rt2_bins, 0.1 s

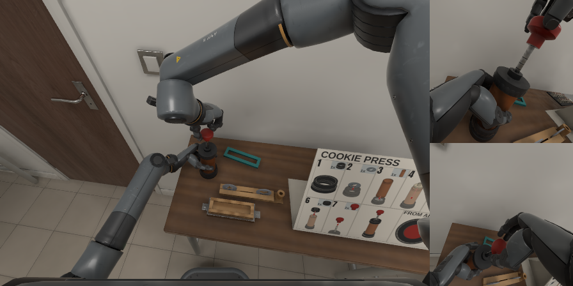R 518 29 245, 1 -1 -100, 80 -60 1, 42, tips 17 17 123, 26 76 124, 6 76 124, -13 40 67. L 514 12 81, -14 -89 -44, -98 18 -4, 36, tips 17 -16 123, 25 -66 124, 6 -72 124, -14 -43 56. Base. Head 0 53. Camera 124 1 698, 61 0 -79, 0 -100 0

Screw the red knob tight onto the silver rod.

0 128 129 128 128 129 172 141 128 128 128 128 128 128 128 128 128 128 128 128 128 128 128 128 128 128 199 128 128 128 128 128 128 128 128 128 128 128 128 128 128 128 128 128
